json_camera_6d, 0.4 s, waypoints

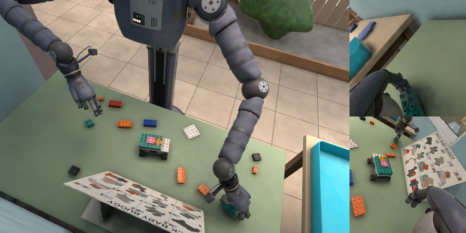R -330 -45 855, -7 59 81, 62 66 -42, 76, tips 15 1 124, 24 93 125, 6 92 125, -10 40 66, -21 39 60. L 217 355 821, -7 58 81, -75 -57 34, 58, tips 15 -9 125, 23 -83 125, 7 -83 125, -9 -40 61, -21 -39 56. Base. Camera 883, 8 -58 -81
{"right": {"position": [-0.330, -0.045, 0.855], "rotation": [0.781, -0.469, 0.413, 0.621, 0.659, -0.425], "gripper": 0.076, "thumb": [0.015, 0.001, 0.124], "index": [0.024, 0.093, 0.125], "middle": [0.006, 0.092, 0.125], "ring": [-0.010, 0.040, 0.066], "little": [-0.021, 0.039, 0.060]}, "left": {"position": [0.217, 0.355, 0.821], "rotation": [-0.656, 0.582, -0.480, -0.751, -0.566, 0.339], "gripper": 0.058, "thumb": [0.015, -0.009, 0.125], "index": [0.023, -0.083, 0.125], "middle": [0.007, -0.083, 0.125], "ring": [-0.009, -0.040, 0.061], "little": [-0.021, -0.039, 0.056]}, "base": [0.000, 0.000, 0.000]}

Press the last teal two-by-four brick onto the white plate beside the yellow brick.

{"right": {"position": [-0.330, -0.045, 0.855], "rotation": [0.781, -0.469, 0.413, 0.621, 0.659, -0.425], "gripper": 0.076, "thumb": [0.015, 0.001, 0.124], "index": [0.024, 0.093, 0.125], "middle": [0.006, 0.092, 0.125], "ring": [-0.010, 0.040, 0.066], "little": [-0.021, 0.039, 0.060]}, "left": {"position": [0.179, 0.292, 0.803], "rotation": [-0.775, 0.476, -0.415, -0.628, -0.656, 0.419], "gripper": 0.043, "thumb": [0.016, -0.031, 0.123], "index": [0.022, -0.072, 0.124], "middle": [0.006, -0.072, 0.123], "ring": [-0.010, -0.041, 0.057], "little": [-0.021, -0.040, 0.053]}, "base": [0.000, 0.000, 0.000]}
